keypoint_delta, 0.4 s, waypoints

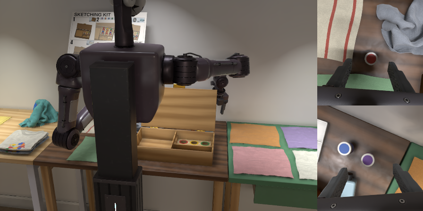R 306 727 1747, -7 98 20, 95 1 31, 80. L -242 721 1651, 5 95 30, 99 0 -17, 64. Base. Camera 814, 0 36 93, 100 1 0

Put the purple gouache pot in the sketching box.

R485544512515500515502500485 L500500500
